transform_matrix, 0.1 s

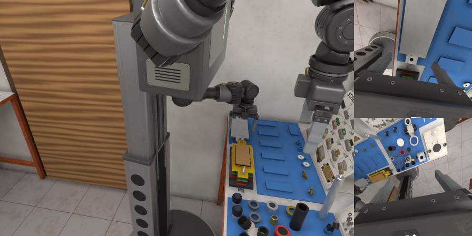R 380 -241 481, 0 0 -100, 0 -100 0, 110. L 225 360 73, 0 -1 -100, 99 15 0, 104. Base. Camera 267 -738 775, -28 80 -53, 94 34 1
right matrix: 1.000 0.000 0.000 0.380 0.000 -1.000 0.000 -0.241 0.000 0.000 -1.000 0.481; gripper: 0.110
left matrix: -0.150 0.989 0.000 0.225 0.989 0.150 -0.008 0.360 -0.008 -0.002 -1.000 0.073; gripper: 0.104
base: 0.000 0.000 0.000

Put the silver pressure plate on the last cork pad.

right matrix: 1.000 0.000 0.000 0.380 0.000 -1.000 -0.001 -0.240 0.000 0.001 -1.000 0.481
left matrix: -0.150 0.989 -0.002 0.216 0.989 0.150 0.003 0.413 0.003 -0.002 -1.000 0.054
